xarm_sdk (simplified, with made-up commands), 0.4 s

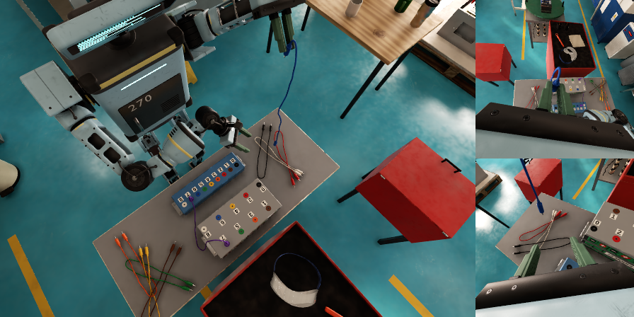R 419 193 245, 52 47 -71, 69 -73 2, 60. L 444 264 706, 68 -17 -71, -25 -97 0, 11. Base. Camera 734 -132 1149, -29 26 -92, 63 77 2
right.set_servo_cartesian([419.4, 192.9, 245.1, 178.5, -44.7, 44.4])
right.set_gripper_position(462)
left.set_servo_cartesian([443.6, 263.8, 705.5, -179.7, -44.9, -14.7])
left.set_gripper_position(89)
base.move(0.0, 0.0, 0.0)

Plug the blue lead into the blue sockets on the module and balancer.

left.set_servo_cartesian([443.5, 263.6, 705.8, -179.7, -44.9, -14.7])
left.set_gripper_position(4)
base.move(0.1, 0.0, 0.0)
